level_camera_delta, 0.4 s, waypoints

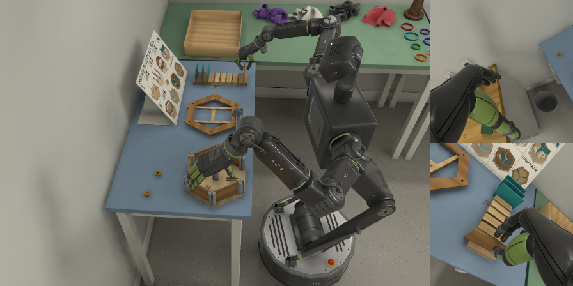R 119 1262 1656, 0 100 0, -100 0 9, 15, tips 15 32 124, 23 62 126, 6 62 125, -10 40 66, -21 39 60. L -36 920 688, 1 100 0, 100 -1 9, 96, tips 15 12 123, 21 -106 124, 4 -106 125, -13 -107 122, -28 -104 102. Base. Camera 2207, -2 75 67, 100 3 0

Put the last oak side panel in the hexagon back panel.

R500510500500500500501t500500500i500500500m500500500r500500500l500500499 L500500500500500500500 B500500500
